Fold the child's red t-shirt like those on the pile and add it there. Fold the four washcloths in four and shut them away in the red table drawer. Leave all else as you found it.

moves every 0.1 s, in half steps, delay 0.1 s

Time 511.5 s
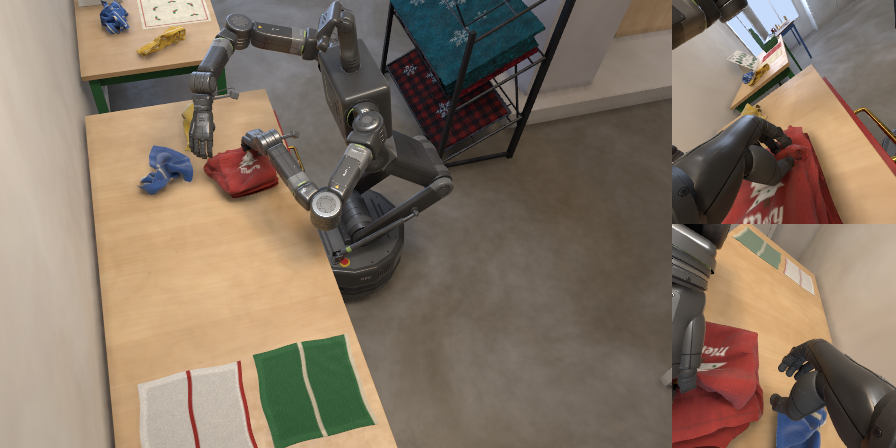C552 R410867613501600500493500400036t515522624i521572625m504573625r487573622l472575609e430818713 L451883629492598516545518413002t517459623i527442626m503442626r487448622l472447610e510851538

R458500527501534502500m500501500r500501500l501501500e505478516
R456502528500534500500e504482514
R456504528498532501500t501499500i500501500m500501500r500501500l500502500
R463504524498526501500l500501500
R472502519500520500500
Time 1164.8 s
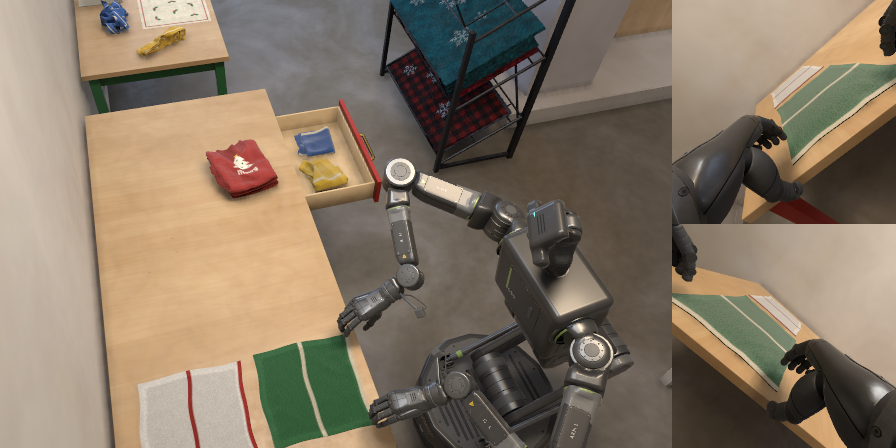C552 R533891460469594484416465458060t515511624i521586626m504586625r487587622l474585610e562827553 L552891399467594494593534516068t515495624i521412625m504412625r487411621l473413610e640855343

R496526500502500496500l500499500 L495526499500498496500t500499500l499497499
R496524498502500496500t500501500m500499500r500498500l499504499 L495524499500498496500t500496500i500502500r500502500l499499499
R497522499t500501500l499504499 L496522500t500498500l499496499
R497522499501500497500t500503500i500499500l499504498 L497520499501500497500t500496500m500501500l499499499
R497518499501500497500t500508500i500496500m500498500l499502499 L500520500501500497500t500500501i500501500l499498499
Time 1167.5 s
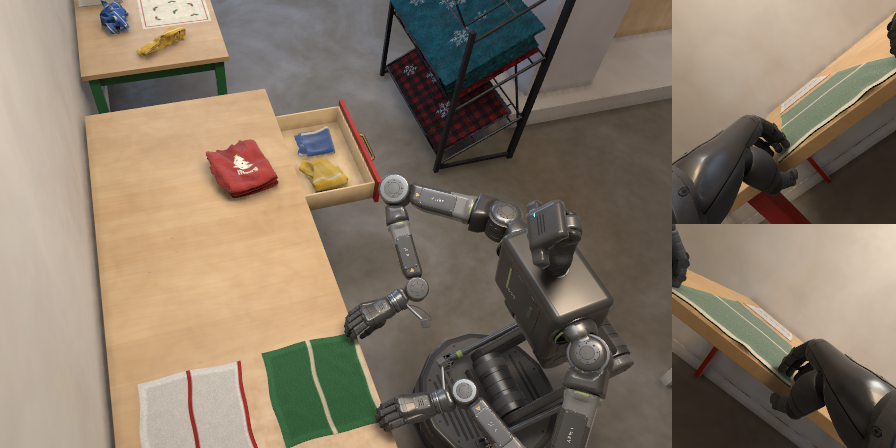C552 R535901460449582474427442463031t515526624i521570625m504572625r487568622l473570609e562844553 L554901401444582489581557515032t515476624i521430626m504428625r487430621l472429609e647869344

R507500500494500513500t500502500 L508500502497500515500t501490498i500506499m500503499r500504500l501504500
R507498500492500514500t500503500i500495500m500495500r500496500l500496500 L508500502497500515500t500497501i500506500m500505500r500504500l500504500
R506500503493500516500t500503500i500495500m500495500 L506498503497500515500t499498501
R506498503493500516500t500503500i500494500m500495500r500496500l500495500 L506498503497500515500t499499501i500505500m500505500r500504500l500504500
R506498503493500516500t500503500m500495500 L506498503496500516500t500497500m500506500
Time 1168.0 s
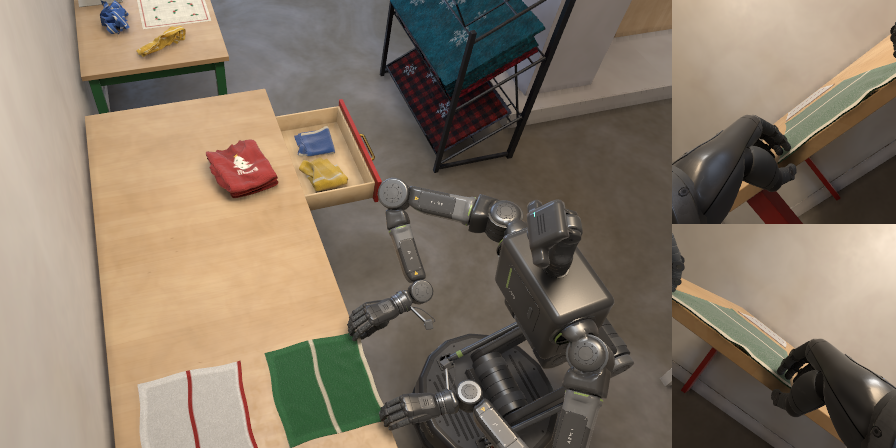C552 R537901460440574470434433467021t515529624i521565626m504566625r487564622l473566609e563848552 L555901401434574487573567514021t515471625i521435626m504434626r487436621l472434609e650872345

R507498500492500514500t500503500i500494499m500495500r500496500l500495500 L506498503496500516500t500495499i500504499m500502500r500506500l500505500e506510503
R507498500492500514500t500503500m500495500 L506498503497500515500t500498500i500504500m500502500r500502500l500502500
R505498501494500513500t500503501i500495500m500495500r500496500l500496500 L504498502497500515500t500496500i500506500m500506500r500504500l500504500
R506498503494500513500t499503500i500496500m500496500r500497500 L505498501497500515500t500496500
R506498503494500513500t499504500i500495500m500494500r500495500l499496500e499512491 L506498503497500515500t500495500i500507500m500506500r500505500l500505500
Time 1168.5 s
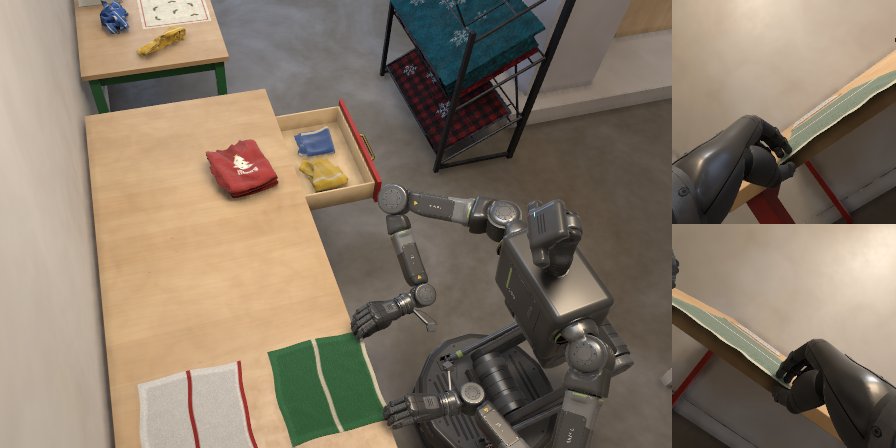C552 R537900460432564465443423471011t516533625i521559626m504559626r487559622l473560609e563853551 L556900401425564486563577512010t515465624i521441626m504440626r487442621l472440609e652875346

R508498502494500510500t500506500i500493500m500494500r500494500l499495500 L506496503t500495500i500507499m500506499r500505500l500505500
R507496500m500493499r500494500l500495500 L506496503499500505500t500496500i500508499m500507499r500505500l500505500
Rt500505500i500493499m500493499r500494500l500495500 Lt500495500i500508498m500506499r500505500l500505500
Rt500506500i500493498m500492499r500494499l500495500 Lt500494500m500506500r500505500l500505500
Rt500508499m501497498l500495500 Lt500492499i499506498m500506499r500505500l501505500
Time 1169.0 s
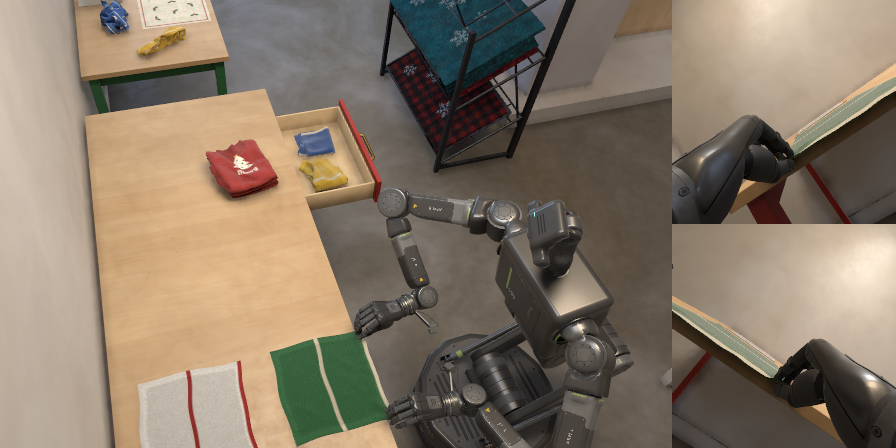C552 R539900461428559464447419473001t515537625i522553626m503555627r487551622l472554609e563854550 L557900402421559485558581511000t515462625i522447626m504447626r487448622l472447609e652877347

Rm501495497 Lt500493498i499504499m500503499
Rt501515495i498491497m501492496 Lt501485495i498509497m501506497
Rt502522491i498487495m501489496 Lt502477491i498514495m501508496
Rt502526489i498485494m501488495 Lt502474489i498515494m501509495
Lt503475489i499515494
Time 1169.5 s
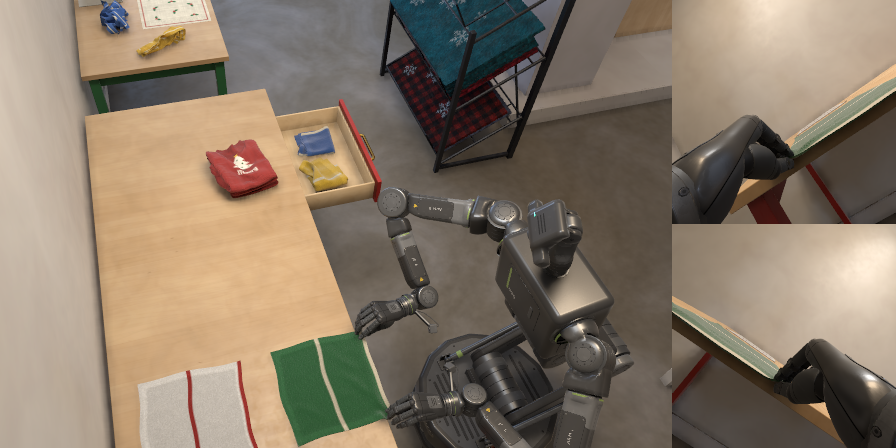C552 R539899461428559464447419473000t515539626i522551626m504554627r487547621l472549609e563854550 L557899402421559485558581511000t515460625i521448626m504448627r487453622l473451609e652877347

hold
Rt501525489
hold
R499496503501500497500 L500496500501500497500
R498490501502500496500 L497490499
R495480499503500494500 L495478499501502495500
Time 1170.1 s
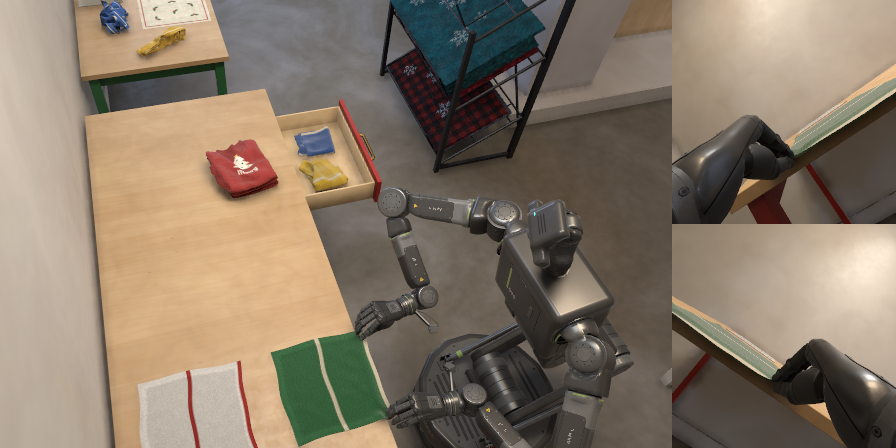C552 R539899460428559464447419473000t517540625i525549625m504553627r487547621l472549609e563854551 L557899402421559485558580511000t515459625i521448626m504449626r487453622l473452609e652876347

R494470497503498494500 L492468498502502492500
R493460495503496494500 L492458498501504490500
R493456495505496493500e497460511 L493458500501502490500e486468487
R493456495504498491500e498458508 L491456501502502492500
R493456495504498491500e499460510 L490458499502502492500
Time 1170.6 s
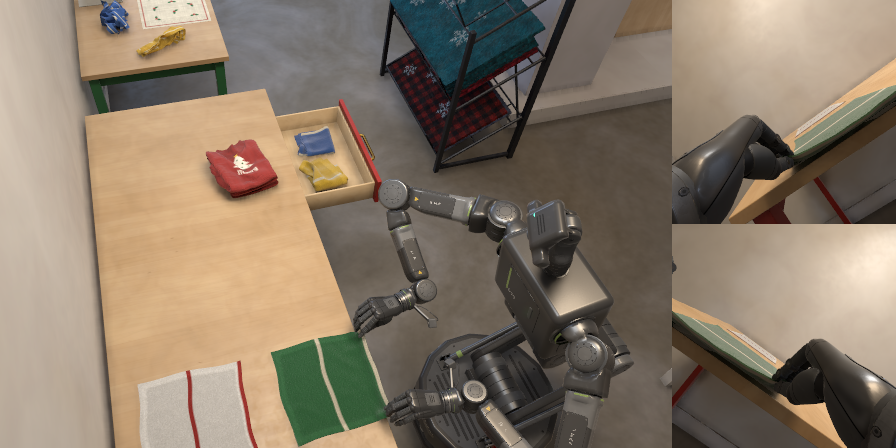C552 R537893460432564464443423470000t516541625i525549625m504550626r487547621l472549609e563848553 L555892402425565487564576511000t515458625i521448626m504449626r487453622l473452609e651871344

R494462497503498494500e502468511 L492462498500502493500
R495468499503498494500 L495470499500502493500
R496480498 L498478501
R499490498
hold
